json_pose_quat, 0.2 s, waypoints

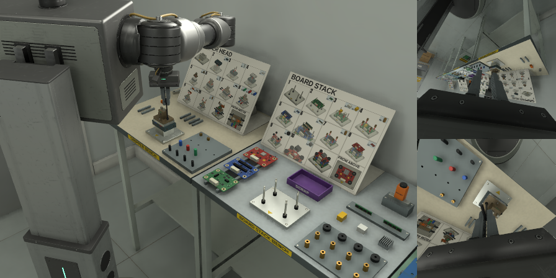R 487 -107 1020, 0 0 -100, -23 97 0, 4. L 398 308 1107, 0 -71 -71, 100 0 0, 22. Base. Camera -860 -622 1774, 81 21 -54, 24 -97 -1
{"right": {"position": [0.487, -0.107, 1.020], "rotation": [0.002, -0.115, 0.993, 0.000], "gripper": 0.004}, "left": {"position": [0.398, 0.308, 1.107], "rotation": [0.269, 0.652, 0.654, -0.272], "gripper": 0.022}, "base": [0.000, 0.000, 0.000]}

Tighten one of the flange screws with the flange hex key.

{"right": {"position": [0.488, -0.107, 1.023], "rotation": [-0.002, -0.145, 0.989, 0.002], "gripper": 0.000}, "left": {"position": [0.399, 0.308, 1.107]}}
